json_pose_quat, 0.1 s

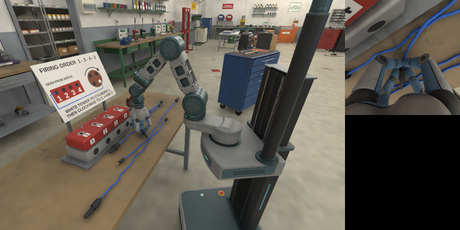R 492 -215 26, 2 -4 -100, -98 21 -2, 13, tips 0 -12 154, 15 0 155, 0 20 157, -22 0 158. Base. Camera 393 672 617, -9 -87 -49, -99 10 0
{"arm": {"position": [0.492, -0.215, 0.026], "rotation": [0.007, 0.630, -0.777, 0.021], "gripper": 0.013, "thumb": [0.000, -0.012, 0.154], "index": [0.015, 0.000, 0.155], "middle": [0.000, 0.020, 0.157], "ring": [-0.022, 0.000, 0.158]}, "base": [0.000, 0.000, 0.000]}

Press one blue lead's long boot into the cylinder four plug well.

{"arm": {"position": [0.494, -0.217, 0.052], "rotation": [-0.010, 0.644, -0.764, 0.045], "gripper": 0.000, "thumb": [0.000, -0.001, 0.148], "index": [-0.004, 0.000, 0.144], "middle": [0.000, -0.005, 0.143], "ring": [0.005, 0.000, 0.143]}}
